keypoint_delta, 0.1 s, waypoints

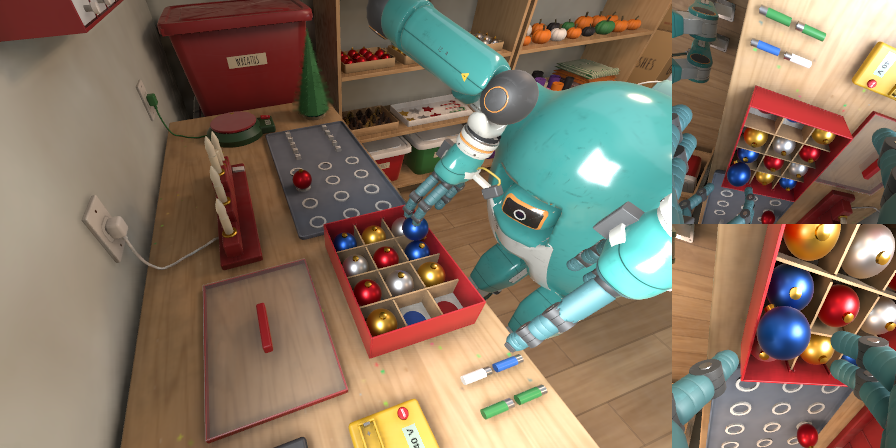R 165 404 461, -30 95 9, -77 -19 -61, 68, tips 0 -43 146, 12 42 147, -12 42 146. L 237 313 194, -16 97 21, -80 -1 -60, 126, tips 0 75 145, 12 -74 147, -12 -74 147. Base. Camera 534, -2 69 72, 100 4 0

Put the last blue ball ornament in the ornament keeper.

R496500505500499505511504478t500500500i500500500m500500500 L501499500 B500501500
